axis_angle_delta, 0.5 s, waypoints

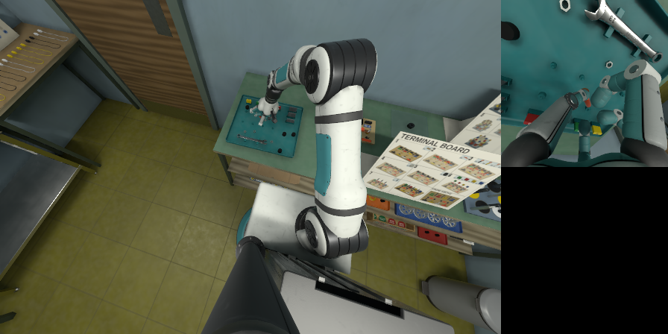R 567 297 61, -3 15 -99, 41 90 12, 20, tips 0 0 146, 25 -8 108, 16 22 108, -16 22 108, -26 -8 108. Base. Camera -4 204 818, 35 10 -93, 28 -96 0

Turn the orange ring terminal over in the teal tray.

position: 2.7 2.7 0.6; rotation: -0.37 -0.02 -0.93 24.0; gripper: 2.1; thumb: 0.0 0.0 0.1; index: 0.0 0.0 0.0; middle: 0.0 0.0 0.0; ring: 0.0 0.0 0.0; little: 0.0 0.0 0.0
base: 0.0 0.0 0.0
